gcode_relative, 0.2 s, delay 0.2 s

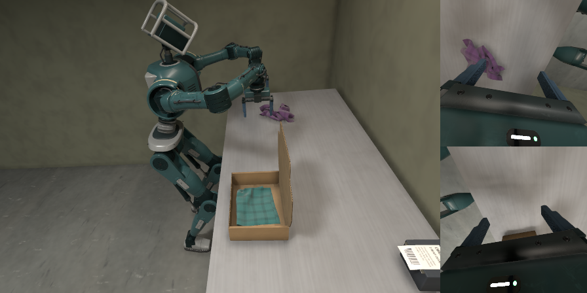R 442 -138 224, 0 0 -100, 100 1 0, 110. L 440 133 222, 1 1 -100, -100 0 -1, 110. Base. Camera 423 -1289 828, -13 82 -56, 99 8 -11

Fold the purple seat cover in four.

M100 (base) 3.7 31.6 0.0
